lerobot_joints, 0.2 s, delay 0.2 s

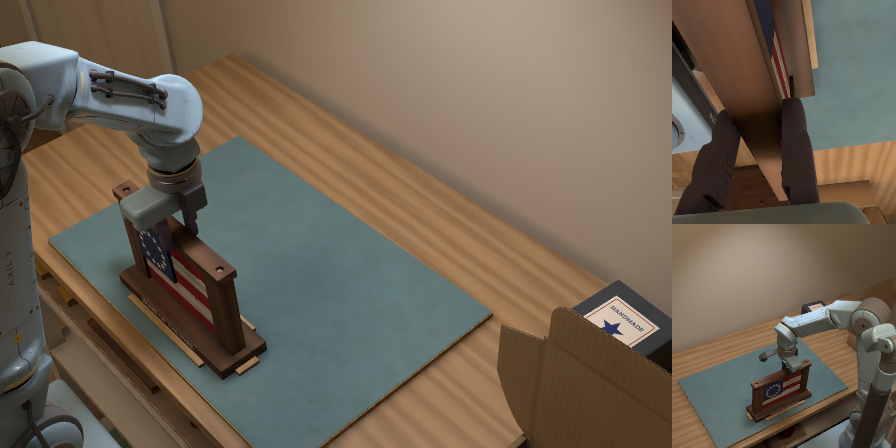R joints -14 8 10 123 -17 57 100, 395 141 191, 0 0 -100, 100 0 0, 29. Torso joints 489. Camera -36 -721 1026, 46 58 -67, 75 -66 -6
{"j1.pos": -14.2, "j2.pos": 8.0, "j3.pos": 9.5, "j4.pos": 123.1, "j5.pos": -17.2, "j6.pos": 57.2, "j7.pos": 99.9, "grip.pos": 40, "t1.pos": 488.6}

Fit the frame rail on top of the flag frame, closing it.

{"j1.pos": -14.4, "j2.pos": 8.7, "j3.pos": 9.4, "j4.pos": 123.8, "j5.pos": -16.9, "j6.pos": 55.6, "j7.pos": 100.7, "grip.pos": 0, "t1.pos": 488.5}
